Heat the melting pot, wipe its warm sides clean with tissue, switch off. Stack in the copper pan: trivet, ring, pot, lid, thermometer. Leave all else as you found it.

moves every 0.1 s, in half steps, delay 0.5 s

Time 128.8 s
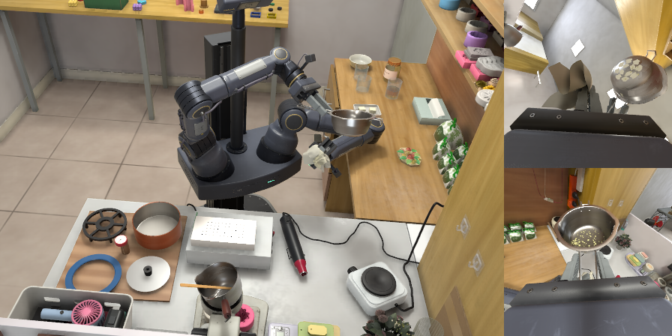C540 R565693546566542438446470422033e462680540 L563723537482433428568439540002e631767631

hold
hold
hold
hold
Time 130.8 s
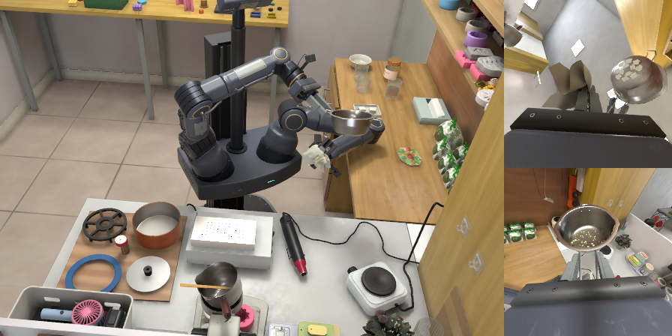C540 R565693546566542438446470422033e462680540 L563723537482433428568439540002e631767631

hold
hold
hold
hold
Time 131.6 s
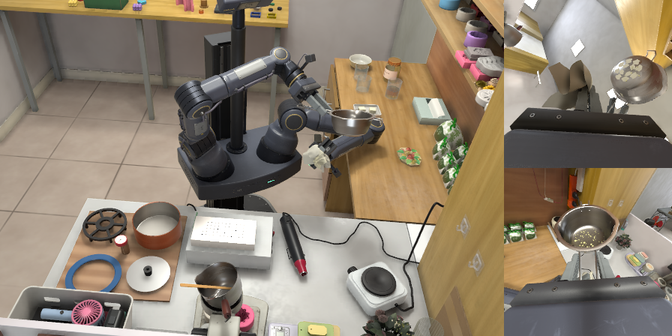C540 R565693546566542438446470422033e462680540 L563723537482433428568439540002e631767631

R516506498498514484500 L534454515498492517500
R517506500500514483500 L539454515496490518500
R518506501501514482500 L542458519496490521500
R516504501501514482500 L540462520494490519500
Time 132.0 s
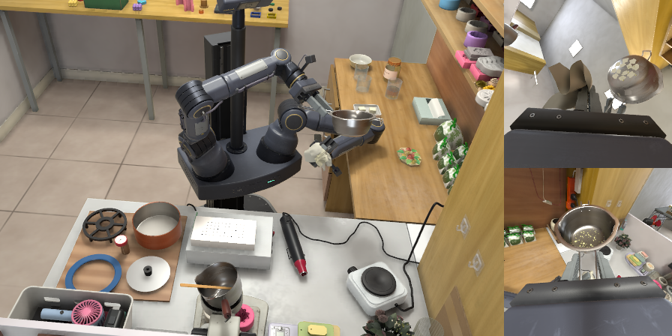C540 R567694546566539435442472424033e464680540 L565719538487431428570443542002e631767631

R513502500501512484500 L538466521495490516500
R513500500502510486500 L536472521496490515500
R508500501503508490500 L525480516496494511500
R505500504502506493500 L514488512498496507500
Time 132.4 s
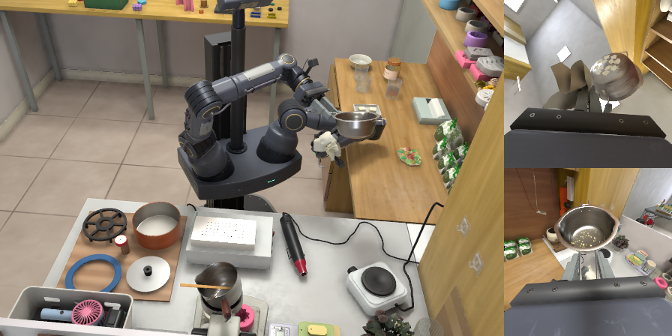C540 R571695545563532429432479430033e469681541 L573711540499429429574452547002e632763632

L506494508
hold
hold
L497498500
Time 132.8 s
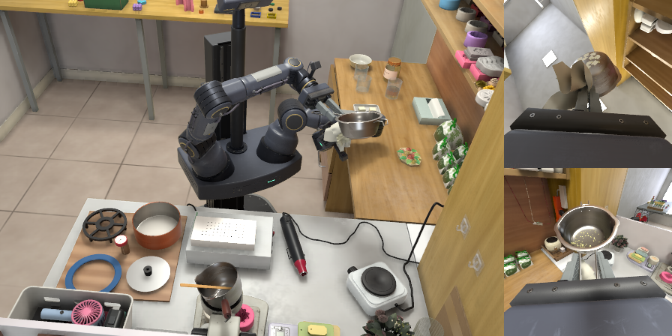C540 R574696545560527424424488436033e476681542 L581705544513428432576463554002e632761634

hold
hold
L497496500
L499494498
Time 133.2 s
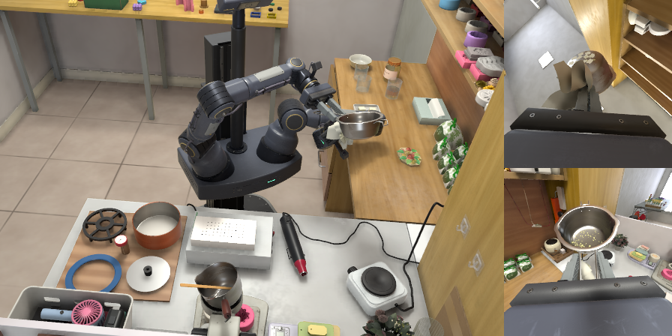C540 R575696545559526423423490437033e478682543 L583704546515428432576465555002e632761635

L499492498
L498490497
L498490494e499502488
L498490494e499502488
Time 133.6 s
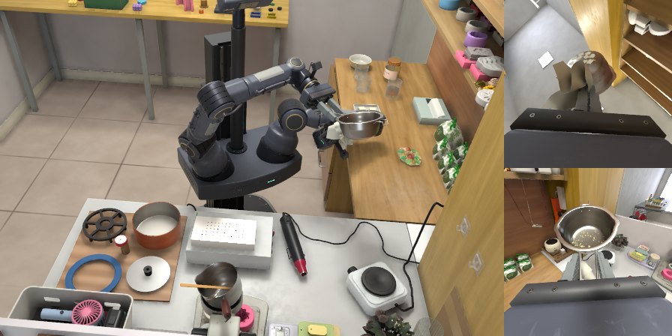C540 R575696545559526424423490437033e478682543 L583703545515428432576465555002e632761635

L500490493498500501500e502496489
L500488493e500494487
R501498502500502497500 L498490494498498501500
R504498502502504493500 L496492495498496504500
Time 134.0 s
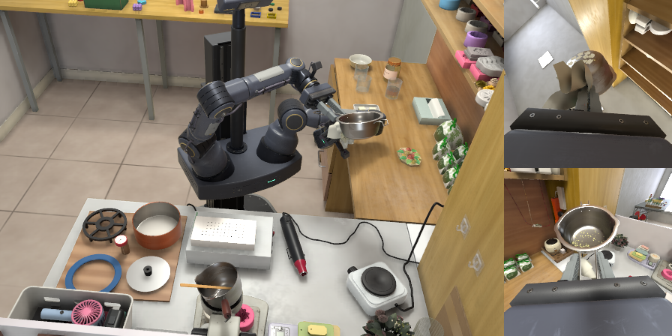C540 R575696545559526424423490437033e478682543 L583702545515428433576465555002e632760634

R505500504504506492500 L497494492498494507500
R506500505506508491500 L497496492497492510500
R510500507507508490500 L495496494496492511500
R512500509508508487500 L494496495496492511500
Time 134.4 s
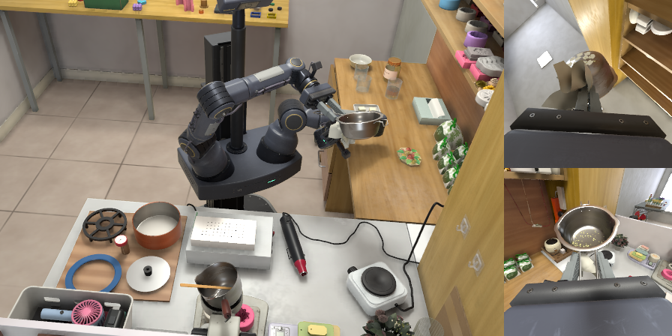C540 R575696545559526423423490437033e478682543 L584700543516427433576466556002e632759632

R510500507509510488500 L495498494496490508500
R510500507509510488500 L495498494496490508500
R510498507509508488500 L495496494493490508500
R509498508509506488500 L495496494494490505500
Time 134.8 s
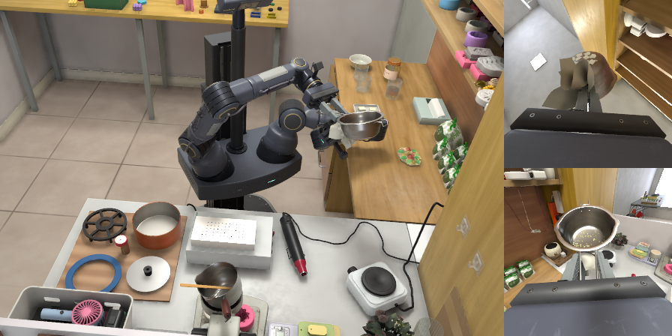C540 R577696546556525421419497442033e481682544 L583699541524427436575471560002e632759624

R505498506506506491500 L496498495495492504500
R502498503504504495500 L498498497497496502500
hold
hold
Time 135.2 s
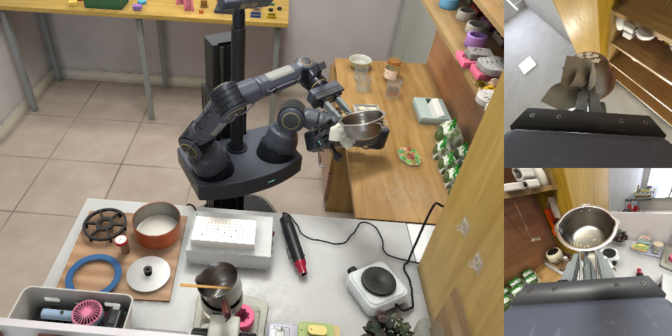C540 R580696547552524418415509449033e488684547 L583699540534427441572479567002e630761610

hold
hold
hold
hold
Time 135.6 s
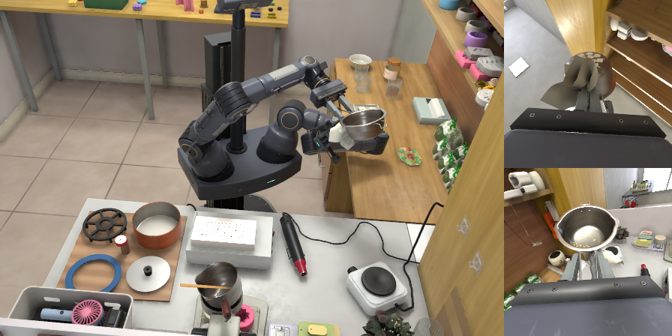C540 R582696547550525417413515452033e491684547 L583699539537426444569482570002e628762605

L497494500
L496492501
R498500501 L495492504
R497500502 L495492504
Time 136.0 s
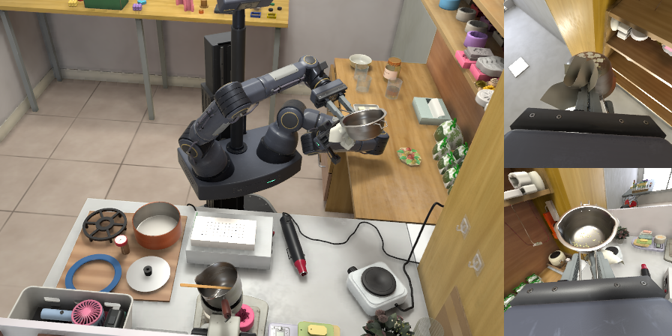C540 R582696547550525417414515452033e491684547 L583699539537426444570482570002e628762605

R494500502498498501500 L497494502500502500500
R490500500496496505500 L498496504503504498500
R486502498494494509500 L499496506504506495500
R485500496493492510500 L502496506505508494500
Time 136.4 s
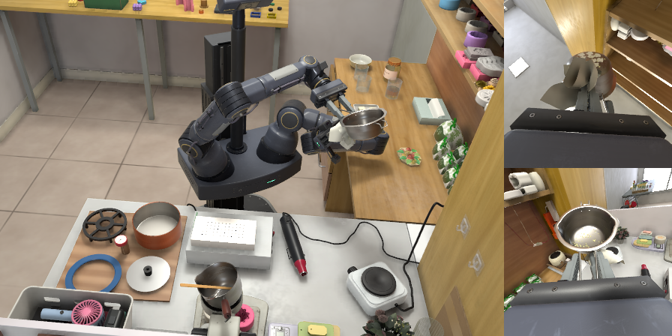C540 R582696547550524417414515452033e491684547 L582699539537426444570482570002e628762605

R482500496492490513500 L502496506506510491500
R480500497492492513500 L502496506504510489500
R480502497492492513500 L503498508504510489500
R482500499492490513500 L503498508504510489500
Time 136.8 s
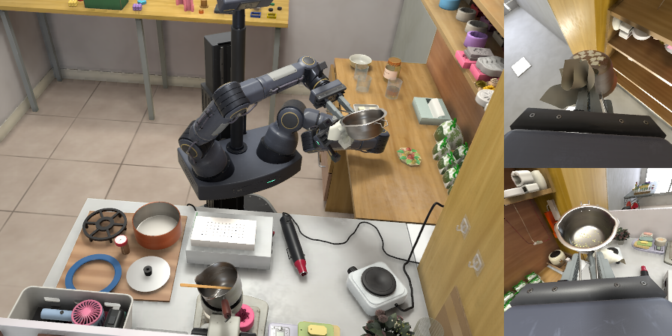C540 R581696547552524418415511449033e490684547 L582698540535427442571480568002e629761606

R482498499494490512500 L500498507504508489500
R484498499496492511500 L499500506503506490500
R487498500498494507500e491502492 L498502507502506493500
R493498500498498504500 L498502507
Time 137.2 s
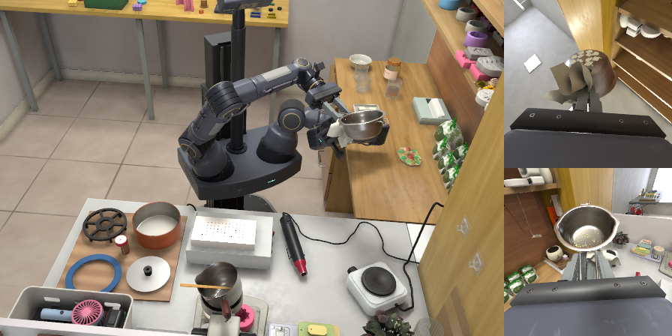C540 R578696546556524420418500443033e484683545 L583698541526427437574473561002e631760617

L496504508
L496506508
L496508505
L495510504
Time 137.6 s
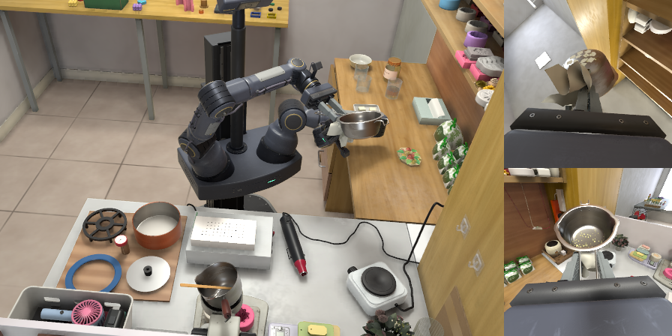C540 R575696545559525423422491438033e479681544 L583699543517428433575466556002e632759629

L496510505
L496508505
L496508505
L497506502
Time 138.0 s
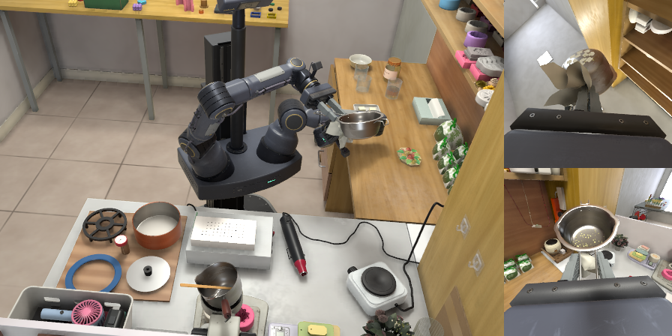C540 R575696545559526423423490437033e478682543 L583700544516428433576465555002e632760632

L497502502
L497500502
hold
hold
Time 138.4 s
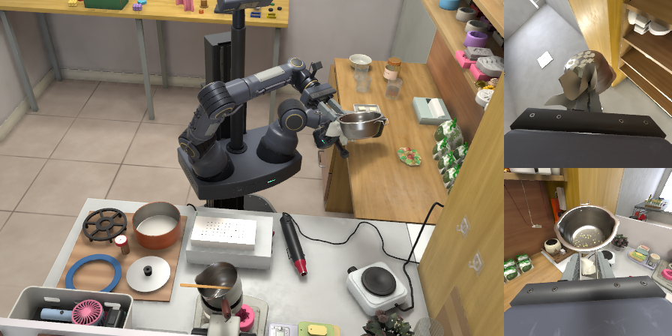C540 R575696545559526423423490437033e478682543 L583703545516428433576465555002e632762633

hold
hold
R496498501 L496498501499500498500
R493498500498498501500 L490502497500502497500
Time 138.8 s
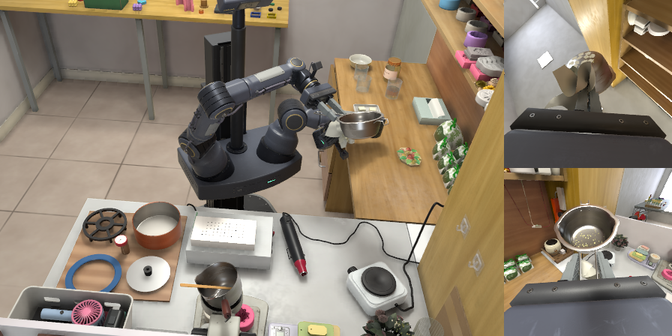C540 R575696545559526423423490437033e478682543 L583704545516428433576465555002e632763634

R491498502498496504500 L484506492501504494500
R487496500498492507500 L472514486503506490500
R482494499497490510500 L461522482505508486500
R478494501497488512500 L456528481505510484500
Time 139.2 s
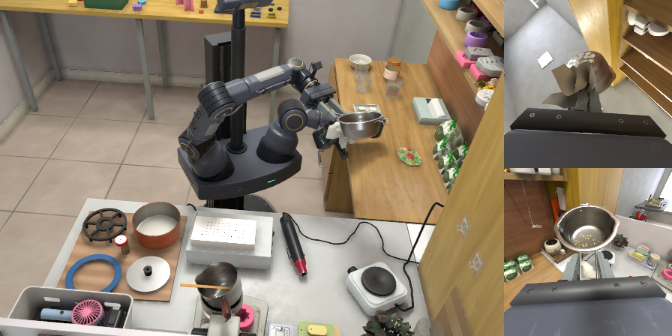C540 R575696545559526423423490437033e478682543 L583703546516428433576465555002e632763634

R477492502496486515500 L454534482506510481500
R478492504499484516500 L454540482504510479500
R477490502499486516500 L454542485503510480500
R478490501499488516500 L459542489503508480500
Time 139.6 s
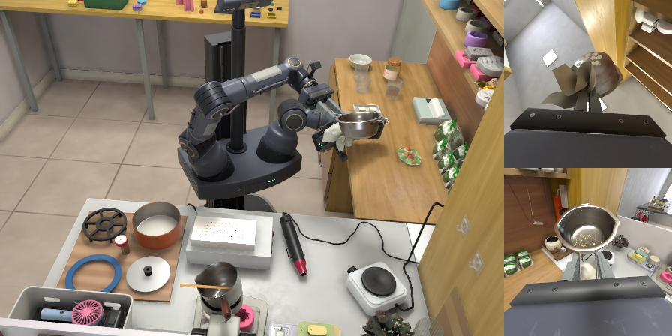C540 R573696545561528426426486434033e476681542 L579706543510428431576461552002e632763633

R481490504501488514500 L464540492502508483500
R484492505503490510500 L472532493502506486500
R488492504502494506500 L482522496501504492500
L490510500
